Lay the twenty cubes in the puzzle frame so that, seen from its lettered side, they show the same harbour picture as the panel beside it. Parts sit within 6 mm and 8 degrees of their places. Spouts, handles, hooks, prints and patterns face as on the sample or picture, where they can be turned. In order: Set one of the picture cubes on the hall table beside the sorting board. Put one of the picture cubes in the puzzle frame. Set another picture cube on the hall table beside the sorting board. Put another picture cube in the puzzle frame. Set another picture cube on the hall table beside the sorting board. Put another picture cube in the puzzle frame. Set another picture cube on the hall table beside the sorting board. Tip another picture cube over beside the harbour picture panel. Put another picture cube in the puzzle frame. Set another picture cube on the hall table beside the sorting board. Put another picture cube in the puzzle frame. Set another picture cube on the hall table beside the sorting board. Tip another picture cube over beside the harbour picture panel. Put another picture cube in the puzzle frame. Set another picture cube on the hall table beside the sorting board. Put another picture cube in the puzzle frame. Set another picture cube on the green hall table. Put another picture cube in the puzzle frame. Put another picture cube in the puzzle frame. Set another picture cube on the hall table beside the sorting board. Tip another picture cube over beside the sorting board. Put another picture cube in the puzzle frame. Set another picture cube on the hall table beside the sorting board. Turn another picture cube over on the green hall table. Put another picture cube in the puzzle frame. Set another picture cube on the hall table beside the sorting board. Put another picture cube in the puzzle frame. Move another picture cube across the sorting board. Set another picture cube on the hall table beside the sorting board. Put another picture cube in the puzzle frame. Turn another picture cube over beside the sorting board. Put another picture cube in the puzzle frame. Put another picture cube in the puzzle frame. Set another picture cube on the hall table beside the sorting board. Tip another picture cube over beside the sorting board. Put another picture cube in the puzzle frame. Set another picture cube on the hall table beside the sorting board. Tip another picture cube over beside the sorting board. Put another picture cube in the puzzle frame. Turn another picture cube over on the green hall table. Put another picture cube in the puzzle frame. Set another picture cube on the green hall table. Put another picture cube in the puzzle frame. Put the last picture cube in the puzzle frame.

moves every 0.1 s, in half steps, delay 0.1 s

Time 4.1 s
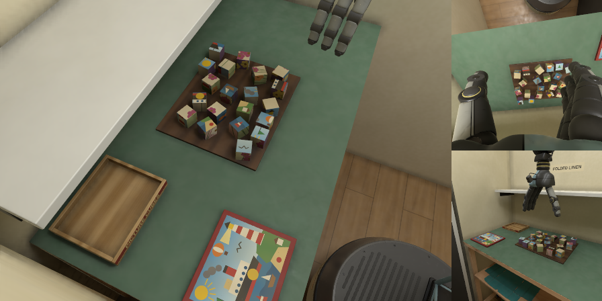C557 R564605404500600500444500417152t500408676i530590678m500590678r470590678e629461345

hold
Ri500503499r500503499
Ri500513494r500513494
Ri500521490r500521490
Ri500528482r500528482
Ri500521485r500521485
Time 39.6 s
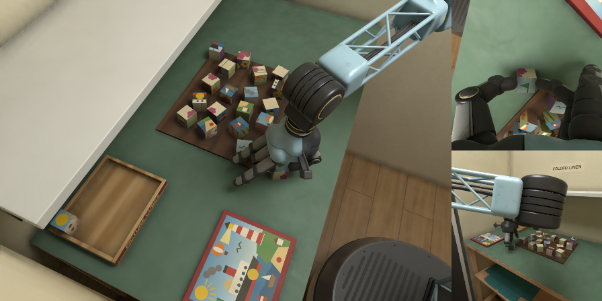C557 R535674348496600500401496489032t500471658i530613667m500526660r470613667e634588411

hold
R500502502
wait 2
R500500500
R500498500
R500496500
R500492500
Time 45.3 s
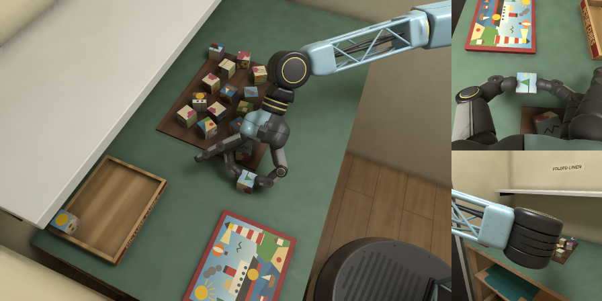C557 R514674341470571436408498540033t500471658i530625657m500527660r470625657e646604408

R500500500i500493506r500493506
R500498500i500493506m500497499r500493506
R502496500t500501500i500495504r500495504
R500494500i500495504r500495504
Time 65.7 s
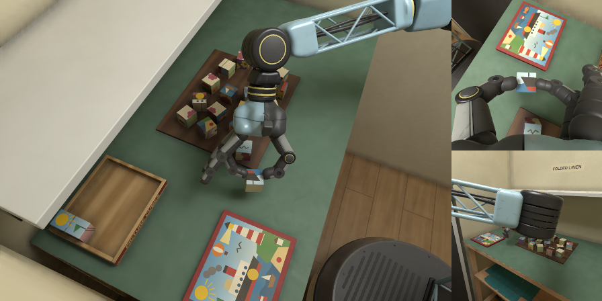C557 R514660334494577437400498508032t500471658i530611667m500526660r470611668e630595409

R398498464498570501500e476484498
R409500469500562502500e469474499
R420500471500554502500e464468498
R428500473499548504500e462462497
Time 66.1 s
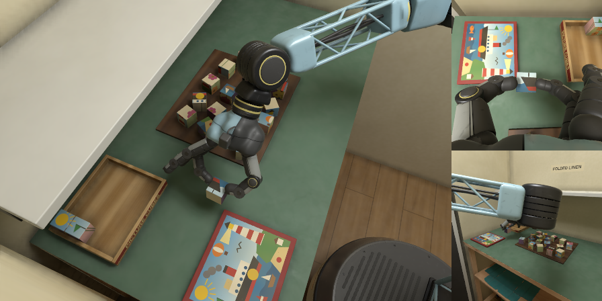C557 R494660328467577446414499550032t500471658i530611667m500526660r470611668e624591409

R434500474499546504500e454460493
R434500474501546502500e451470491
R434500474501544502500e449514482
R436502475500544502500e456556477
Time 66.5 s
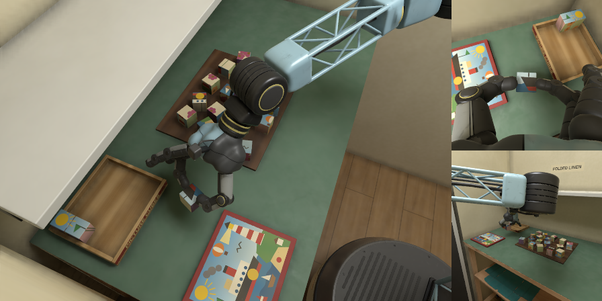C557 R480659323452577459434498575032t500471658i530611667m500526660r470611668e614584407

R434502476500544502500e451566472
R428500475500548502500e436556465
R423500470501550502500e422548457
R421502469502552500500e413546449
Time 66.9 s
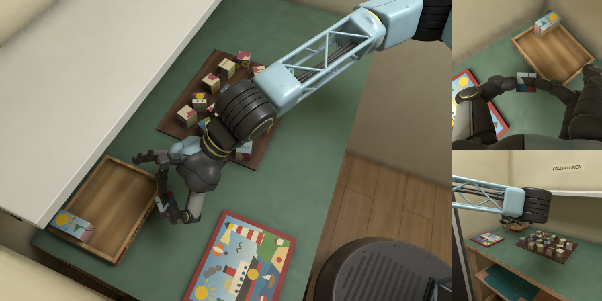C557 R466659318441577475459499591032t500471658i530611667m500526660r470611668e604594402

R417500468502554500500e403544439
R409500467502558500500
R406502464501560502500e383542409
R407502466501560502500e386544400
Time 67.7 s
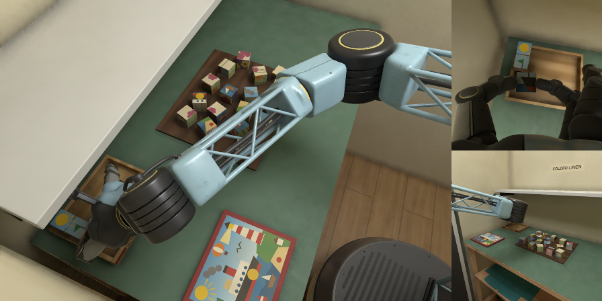C557 R432660307440578521531499595032t500471658i530611667m500526660r470611668e564608371

R481500494504514501500
R496502499502504500500
hold
hold
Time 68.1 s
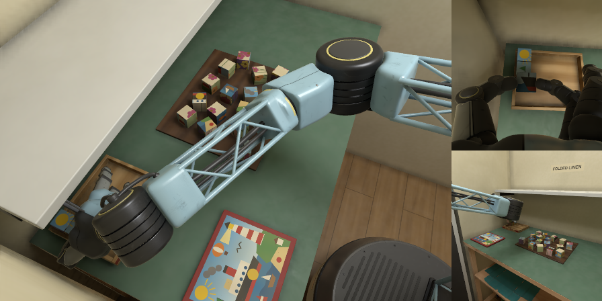C557 R429660306442577527540498592032t500471658i530611667m500526660r470611668e556607363

hold
hold
hold
R502504499
R502510499
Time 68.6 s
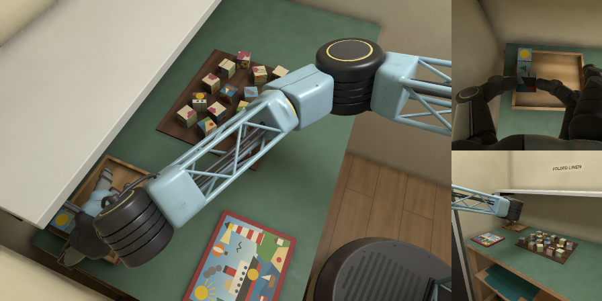C557 R429660306442577527540498592032t500471658i530611667m500526660r470611668e556607363

R502518499
R500524500
R498532500
R496538499
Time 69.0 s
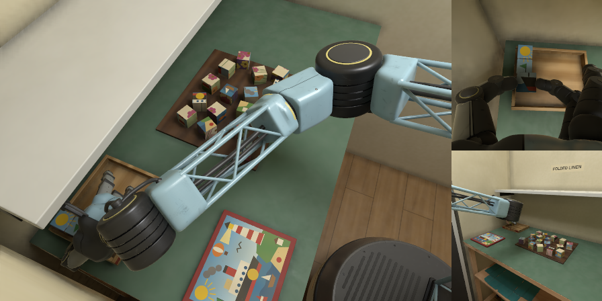C557 R429664305442577527540498592032t500471658i530611667m500526660r470611668e557609362

R495540497e501524488
R495536497
R495524497
R492510498
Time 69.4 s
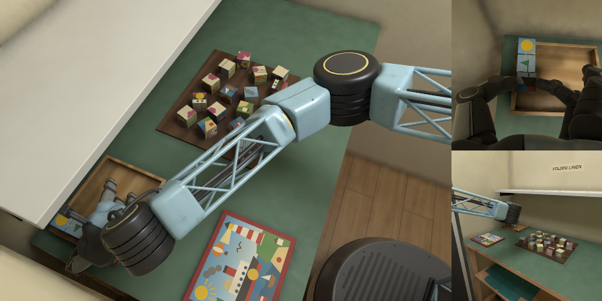C557 R428671305442577527540498592032t500471658i530611667m500526660r470611668e557613360

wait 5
Rt500501500m500499500
Rt500499500m500499500
Rm500501500
R500496502
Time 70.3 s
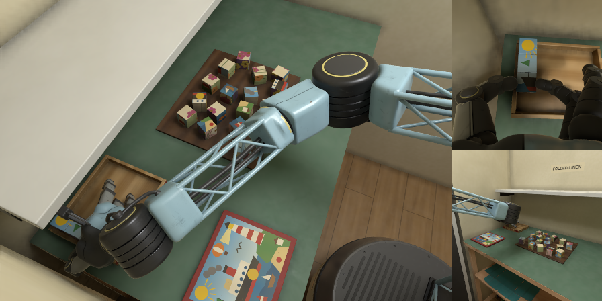C557 R427672305442577527540498592032t500471658i530611667m500526660r470611668e556613359

R500484500t500498500m500502500
R506468499499500498500t500497500i500503498m500503500r500503498
R533456497496494491500i500508494m500503500r500508494
R566454499492486480500i500511492r500511492e527478543
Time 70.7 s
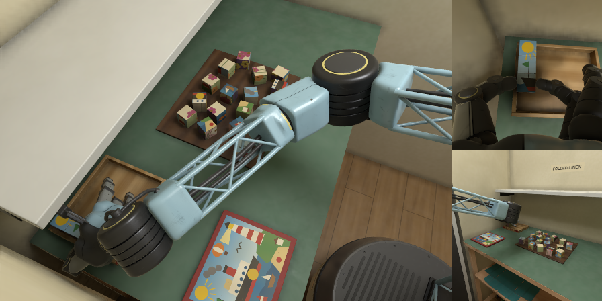C557 R427669305442577527540498592035t500469658i530611667m500528660r470611668e556611360

R599468498489478469500i500510492r500510492e541484555
R618484497488474462500i500507495r500507494e547490556
R629496493489472458500e545488554
R631498493492470457500i500502498e541486546
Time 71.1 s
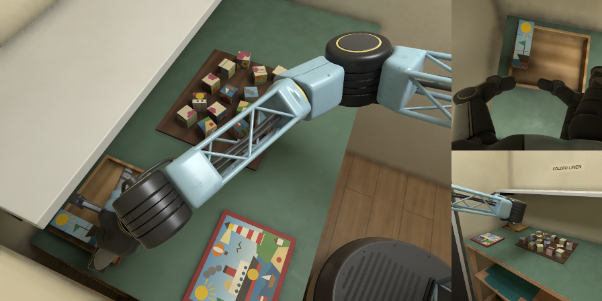C557 R445663304454587515528498596039t500468658i530622659m500530660r470622659e563608370

R629498493492470455500r500502499e533486536
R628500495494468455500e526486529
R627500511499458459500e533482534
R620498532502444464500e541476542
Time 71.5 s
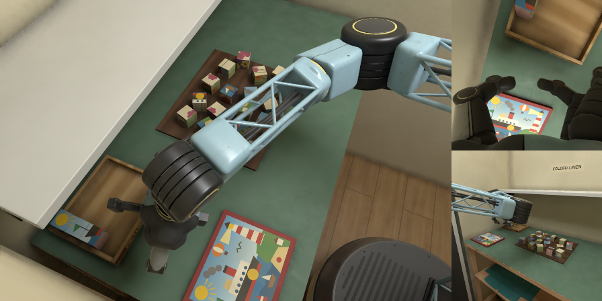C557 R471662302478597504506498600039t500467658i530624657m500530660r470625657e571605378

R606498557505430470500e552474549
R588498572505422479500e560470553
R571498582505420487500e567466555
R558498585504422491500e568468551
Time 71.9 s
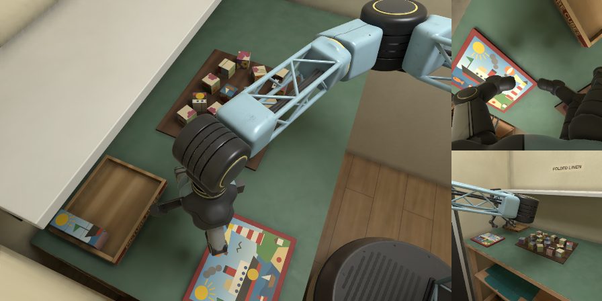C557 R492662312495600502462497592039t500467658i530624657m500530660r470624658e582601388

R548498587501424494500e571470547
R543498588501426496500e574474544
R539496587500428498500e573476540
R538496585502428499500e570478535
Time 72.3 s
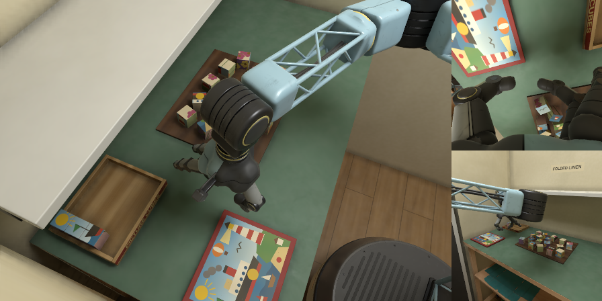C557 R503661329498600501420497560039t500467658i530624657m500530660r470624658e596595398

R534496584502428499500e568474532
R529496587504430499500e565468529
R524496590504430499500e558470524
R515496594508430500500e553470520
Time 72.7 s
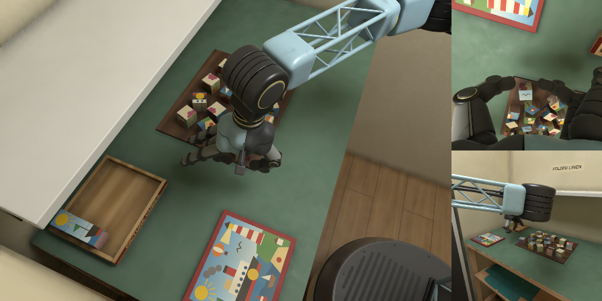C557 R509661346497600501401497514039t500467658i530624657m500530660r470624658e610590405

R506498596510430500500e545470517
R490498606516432504500e536464514
R467496614521436507500e522466509
R449496613526444512500e511474505
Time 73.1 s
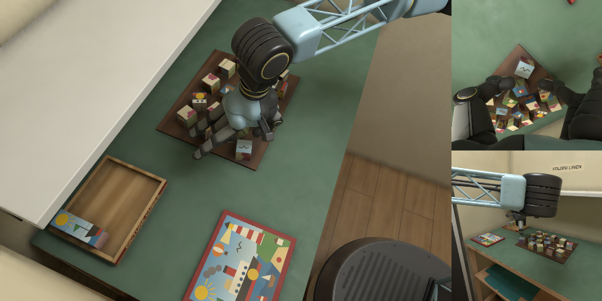C557 R511660363496600505404497471039t500467658i530624657m500530660r470624658e620583409

R436496608527450517500e509478504
R436510600525458518500e508498502
R440522591522464520500e514508503
R459536560515476514500e510520500
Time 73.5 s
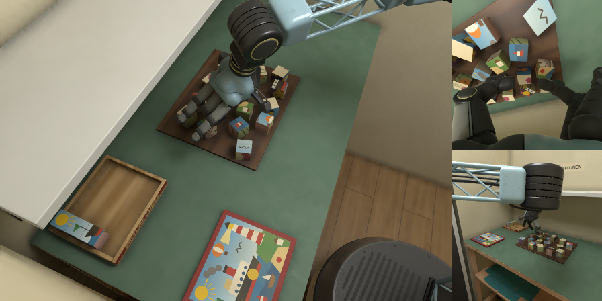C557 R499660388481597518425498434039t500467658i530624657m500530660r470623658e622580410

R482546527508488508500e506526499
R493532503e502518499
Re502514499
R500502498
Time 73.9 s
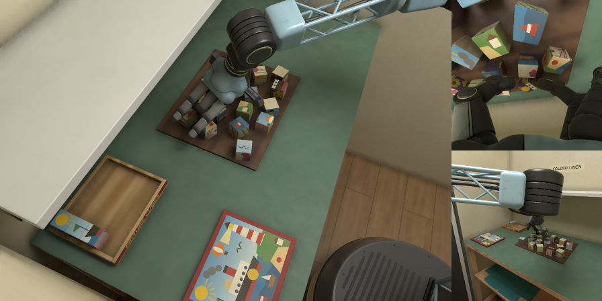C557 R493668396474594521433498426039t500467658i530624657m500530660r470623658e622583409

hold
hold
hold
hold
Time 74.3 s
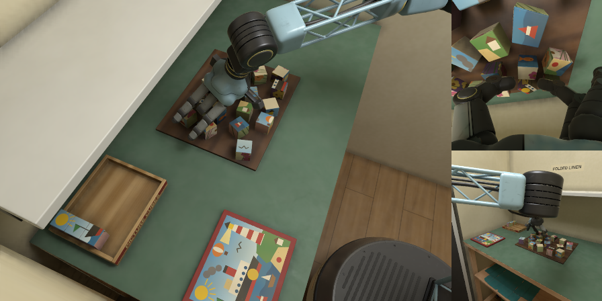C557 R493668396473594521433498426039t500467658i530624657m500530660r470623658e623584409

R500508498497502503500
R499516496495504505500
R501522496
R500520498498502501500t500502500m500498500
R500514500t500506500m500495500
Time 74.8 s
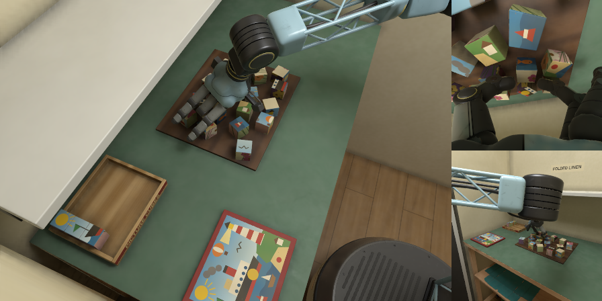C557 R493671395471594520431494427039t500467658i530624657m500530660r470623658e624586409

R500508500
Rm500496500
Rt500499500m500499500r500501499
Rt500500499i500496504m500497498r500498502
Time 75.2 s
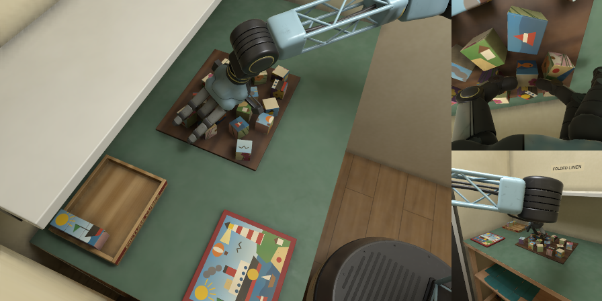C557 R493673395471594520431494428032t500471658i530624657m500527660r470623658e624587409

Ri500494505r500496503
R500502500i500493506m500497499r500496504
Rt500501500i500492506r500496503
Ri500493506
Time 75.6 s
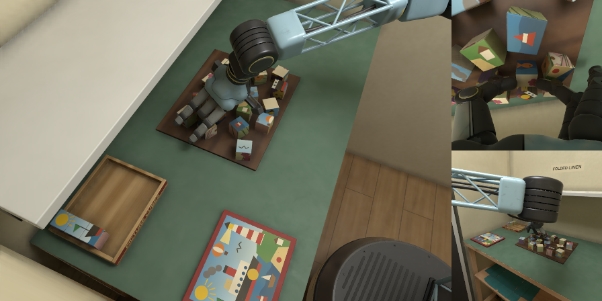C557 R493673395471594519431494428032t500470657i530619662m500526660r470618663e624587409

R500500500i500493505
R500498500r500496503
R500496500i500500499r500495503
R500494500t500502500i500499500m500497499
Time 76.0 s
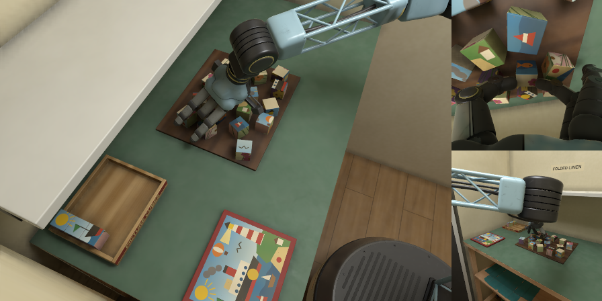C557 R493673395471594519431494428032t500470658i530611668m500526660r470616664e624587409

R500488500e502502500
R500476500r500498501
R501454494500498500500
R506428485500494500500e507460506
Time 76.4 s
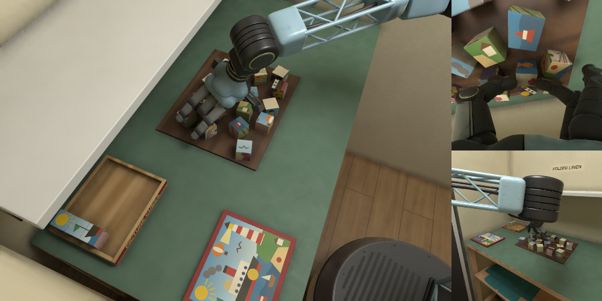C557 R493669395471594519431494428032t500471658i530611667m500526660r470611667e624587409

R514432456500480500500e515466506
R527460420502462499500e523474507
R536490391502450499500e521488505
R538504380502446499500e519494505
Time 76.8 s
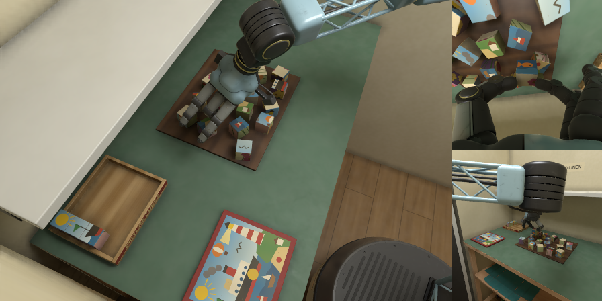C557 R497659384468594515445495416032t500471658i530610667m500526660r470611667e627579411

R536502379500446498500e514492503
R538506380500446498500e508498502
R536506379500444498500e500500500
R538510380500444498500e492502498
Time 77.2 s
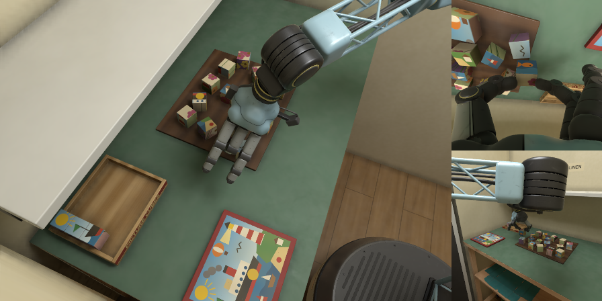C557 R504659360465594504479497402032t500471658i530610667m500526660r470611667e630578411

R533526395500452498500e486510497
R523554425500466500500e489530495
R514570458500480500500e491544494
R506564483
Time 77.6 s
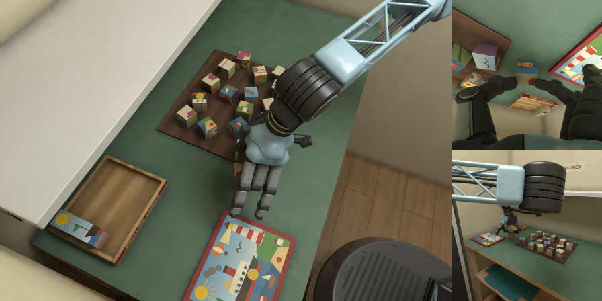C557 R510667341466594495509498400032t500471658i530610667m500526660r470611667e628580411

R501544494
R500526500
R500510500
hold
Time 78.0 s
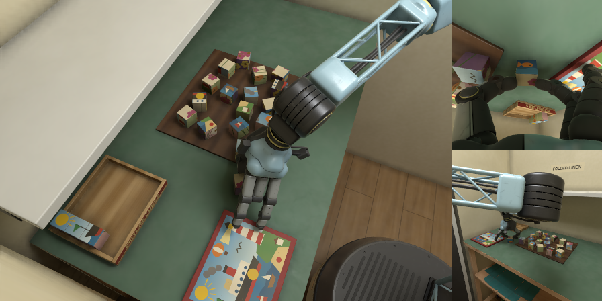C557 R511674340466594494511498401032t500471658i530610667m500526660r470611667e627586410

hold
Rt500501500m500499500
Rt500500501m500499500
Rt500499500m500501500
R500500500
R500488500499500496500t500498500m500502500
R500476500500500490500t500498500m500502500e482476500
R500474500500500471500t500497500i500504497m500504500r500504497e439454490
R500484500503498453500i500509494r500509494e402448479
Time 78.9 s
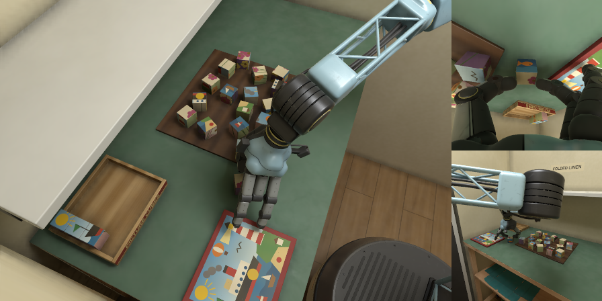C557 R511672340469595494511497401035t500469658i530610667m500527660r470611667e625584410

R499492498503498451500i500510493r500510493
R500498498503498462500i500509493r500509494
R502498500501500478500i500506495r500506495
hold
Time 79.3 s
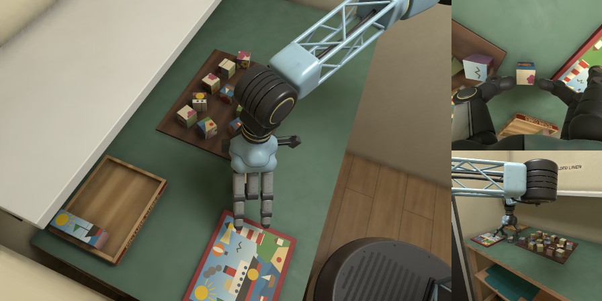C557 R512671340494600495511496401040t500467658i530619662m500530660r470619662e608575406

Ri500503498r500502498
hold
Rr500501499
hold
hold
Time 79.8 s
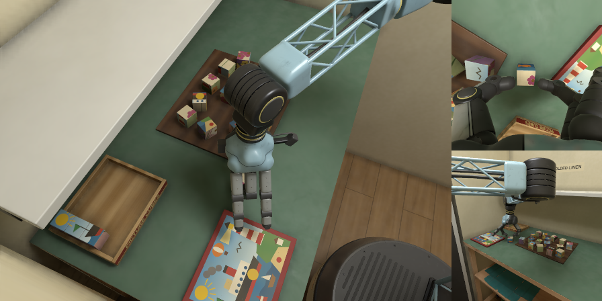C557 R512670340500600496511496401040t500467658i530625657m500531660r470624657e606574405

R500510500500498500500
R500520500500496500500
R502524500
R502520500t500503500m500499500e502514500
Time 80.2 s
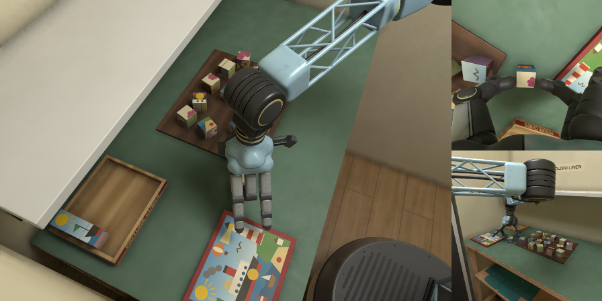C557 R512673340501600496512495401040t500467658i530625657m500531660r470624657e606575405

R500514500t500506500m500495500e502514500
R500508500
R500502500m500495500
Rt500499499m500499499
Rt500500499i500497503m500497499r500495504
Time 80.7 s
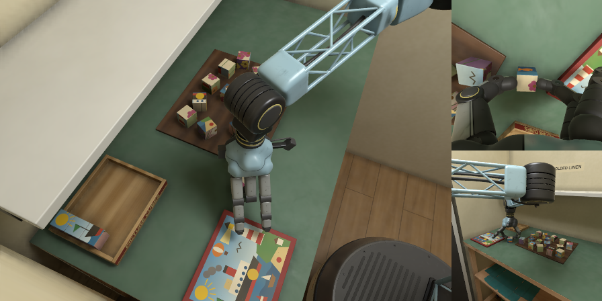C557 R512675340501600496512496401034t500471658i530625657m500528660r470624657e606577405

R500500500i500495504r500493506
R500498500t500502499i500494505r500493506
R500496500i500496504r500494505
R500494500r500493505
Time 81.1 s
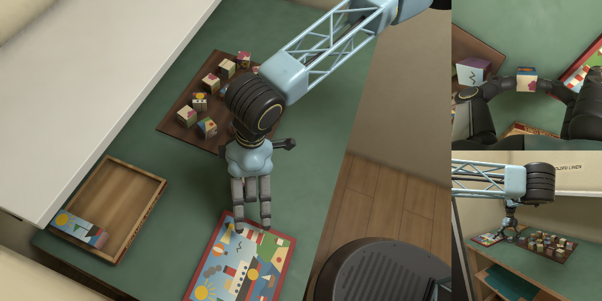C557 R512675340501600496512496401034t500470658i530618663m500527660r470619662e606577405

R500492500500498500500i500501499r500494504
R500486500500492498500i500499500m500498499r500495503
R498480500501480494500i500497502
R496484501503460486500t500502500i500496503e460478485
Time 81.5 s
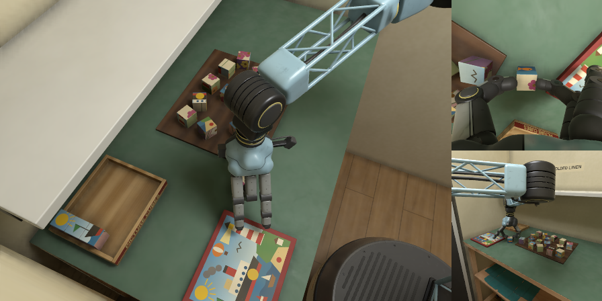C557 R512673340501600496515496401032t500471657i530617664m500526660r470612667e605576405

R496492499507440479500i500495503e436480473
R496500499512426474500e422476465
R496500499516420475500m500497500
R494500499520418478500e416462454
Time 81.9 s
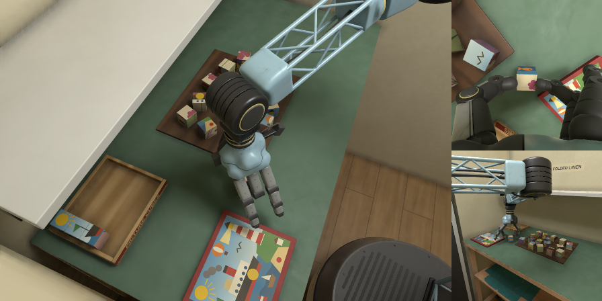C557 R512671340514599503549496413032t500471658i530611667m500526659r470610667e595571401

R497498497523418481500m500497499e425460454
R499500496526418484500e432464456
R501500496530418486500
R500500498531420491500e451454462
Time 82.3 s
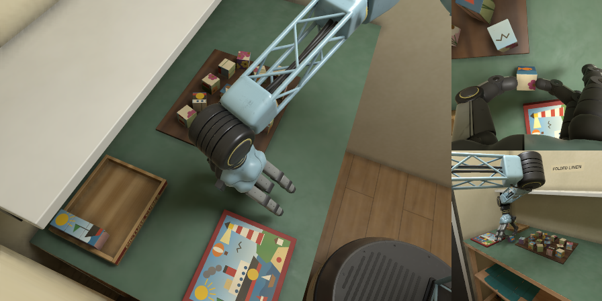C557 R511672341519594527588496453032t500471658i530610668m500526660r470610667e581564392

R502502499528426494500
R502506499521442499500e478472479
R502506499514460501500
R502510499508478500500
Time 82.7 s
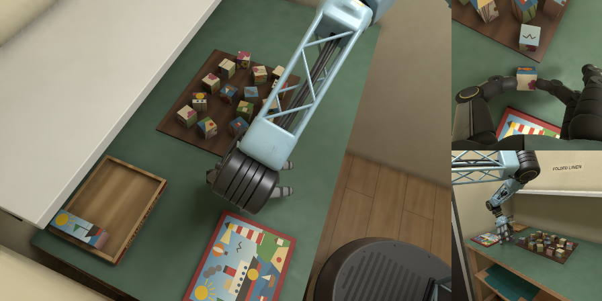C557 R511672341503587550600496501032t500471658i530610668m500526660r470610667e573555385

R501508496
R502508482e489514493
R503510468e484520490
R505516462e480522487
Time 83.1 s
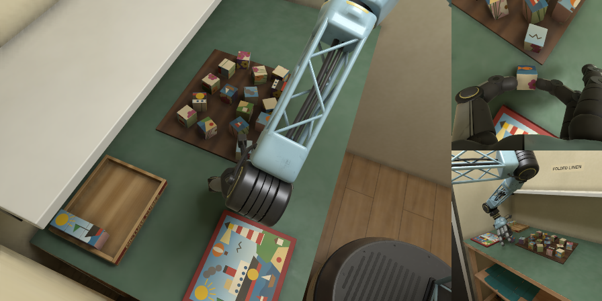C557 R511673340498585553599495511032t500471658i530610667m500526660r470610667e571554384

R504518466e479520485
R502520472
R501520478
R501514486
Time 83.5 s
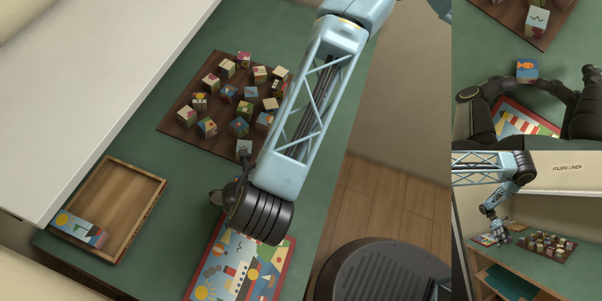C557 R512676333498585553599495511032t500471658i530610667m500526660r470610667e567559381

hold
hold
hold
Rt500501500m500498500
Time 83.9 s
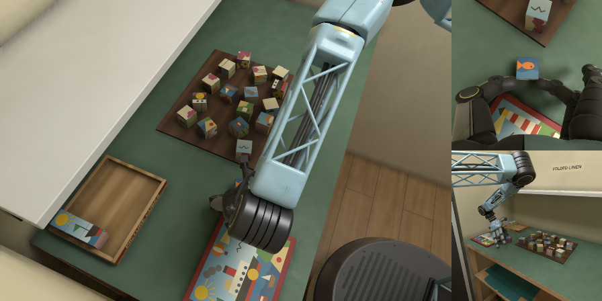C557 R512678331498585553599495511032t500471658i530610667m500526660r470610667e565560380

Rt500500499m500499500
Rt500499500m500501500
R500496500
R500484500t500498500m500502500
R500468500498502501500t500497500i500504497m500504500r500504497e512482509
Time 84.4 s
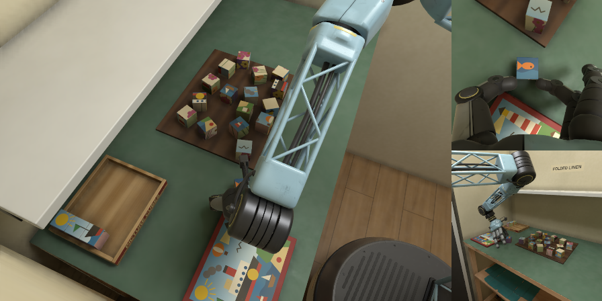C557 R512678331498585553599495511033t500471658i530610667m500527660r470610667e566560380

R499458504484516500500t500496500i500509494r500509494e538488531
R500460508465532500500t500497500i500510493r500510493e564502552
R499474512450548503500i500509494r500509494e589524570
R499488512445558506500i500506495r500506495e603548577
